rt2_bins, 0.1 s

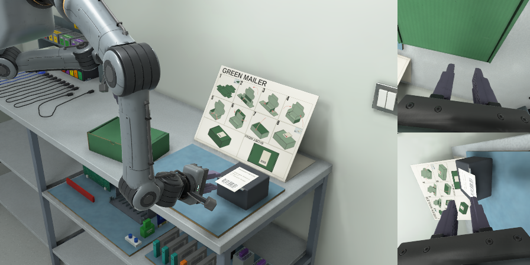R 189 -581 991, 93 -4 -36, -36 2 -93, 26. L 394 -63 1021, 31 3 -95, -8 100 0, 35. Base. Camera -709 -1158 1701, 73 51 -47, 57 -82 1

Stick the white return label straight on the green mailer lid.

0 130 128 123 127 119 128 184 128 128 128 128 128 128 161 128 128 128
